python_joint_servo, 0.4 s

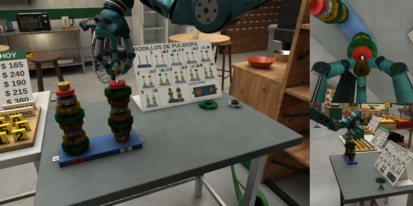R joints 1 53 60 40 -102 111, 640 62 271, 0 0 -100, -17 -99 0, 25, tips 0 -21 152, 18 10 152, -18 10 152. Torso joints 834. Base. Camera 150 472 452, 58 -69 -42, -77 -64 -2
arm.servo_j([0.013, 0.927, 1.046, 0.707, -1.781, 1.946])
arm.gripper.move(0.025)
arm.move_thumb(0.000, -0.021, 0.152)
arm.move_index(0.018, 0.010, 0.152)
arm.move_middle(-0.018, 0.010, 0.152)
torso.move(0.834)
base.move(0.000, 0.000, 0.000)

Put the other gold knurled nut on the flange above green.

arm.servo_j([0.014, 0.937, 1.022, 0.705, -1.770, 1.935])
arm.gripper.move(0.010)
arm.move_thumb(0.000, -0.006, 0.145)
arm.move_index(-0.003, -0.001, 0.140)
arm.move_middle(0.001, -0.001, 0.141)
